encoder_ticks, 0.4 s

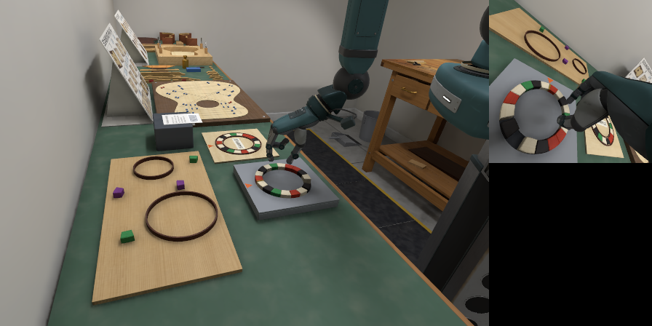R joints -16 45 137 -45 -1, 463 128 73, 9 1 -100, 96 28 9, 18, tips 15 24 124, 15 70 126, 6 44 74. Torso joints 778. Base. Camera 376 767 429, 23 -83 -51, -95 -31 6
1870,2565,3606,1540,2037,18,15,24,124,15,70,126,6,44,74,778,0,0,2048

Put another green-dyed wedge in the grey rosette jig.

1921,2641,3416,1586,2367,18,15,24,124,15,70,125,6,44,74,778,0,0,2048
